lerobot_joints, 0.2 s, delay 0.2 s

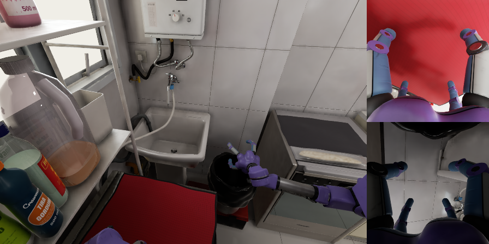R joints -19 1 111 -43 -83 53, 441 -497 843, 36 -87 -34, 80 10 59, 139, tips 0 -80 179, 80 0 179, 0 79 179, -79 0 179. L joints 49 0 55 48 -131 137, 736 258 892, 0 0 -100, 0 -100 0, 195, tips 0 110 179, 110 0 179, 0 -110 179, -110 0 179. Camera 523 319 1626, 27 -76 -60, -94 -33 0
{"right_j1.pos": -19.4, "right_j2.pos": 1.4, "right_j3.pos": 111.1, "right_j4.pos": -42.9, "right_j5.pos": -83.2, "right_j6.pos": 53.3, "right_grip.pos": 71, "right_thumb_x.pos": 0.0, "right_thumb_y.pos": -79.5, "right_thumb_z.pos": 178.6, "right_index_x.pos": 79.5, "right_index_y.pos": 0.4, "right_index_z.pos": 178.7, "right_middle_x.pos": 0.0, "right_middle_y.pos": 79.5, "right_middle_z.pos": 178.9, "right_ring_x.pos": -79.3, "right_ring_y.pos": 0.1, "right_ring_z.pos": 179.0, "left_j1.pos": 48.8, "left_j2.pos": 0.0, "left_j3.pos": 55.1, "left_j4.pos": 47.5, "left_j5.pos": -130.8, "left_j6.pos": 137.5, "left_grip.pos": 100, "left_thumb_x.pos": 0.0, "left_thumb_y.pos": 109.8, "left_thumb_z.pos": 178.8, "left_index_x.pos": 109.9, "left_index_y.pos": 0.0, "left_index_z.pos": 178.8, "left_middle_x.pos": 0.0, "left_middle_y.pos": -109.9, "left_middle_z.pos": 178.8, "left_ring_x.pos": -109.9, "left_ring_y.pos": 0.0, "left_ring_z.pos": 178.8}

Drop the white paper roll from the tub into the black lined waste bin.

{"right_j1.pos": -20.0, "right_j2.pos": -0.9, "right_j3.pos": 114.9, "right_j4.pos": -44.2, "right_j5.pos": -83.7, "right_j6.pos": 50.3, "right_grip.pos": 72, "right_thumb_x.pos": 0.0, "right_thumb_y.pos": -79.8, "right_thumb_z.pos": 178.6, "right_index_x.pos": 79.9, "right_index_y.pos": 0.4, "right_index_z.pos": 178.7, "right_middle_x.pos": 0.0, "right_middle_y.pos": 79.2, "right_middle_z.pos": 178.7, "right_ring_x.pos": -79.4, "right_ring_y.pos": 0.1, "right_ring_z.pos": 178.9, "left_j1.pos": 48.8, "left_j2.pos": 0.0, "left_j3.pos": 55.1, "left_j4.pos": 47.4, "left_j5.pos": -130.7, "left_j6.pos": 137.5, "left_grip.pos": 100, "left_thumb_x.pos": 0.0, "left_thumb_y.pos": 109.8, "left_thumb_z.pos": 178.8, "left_index_x.pos": 109.9, "left_index_y.pos": 0.0, "left_index_z.pos": 178.8, "left_middle_x.pos": 0.0, "left_middle_y.pos": -109.9, "left_middle_z.pos": 178.8, "left_ring_x.pos": -109.9, "left_ring_y.pos": 0.0, "left_ring_z.pos": 178.8}
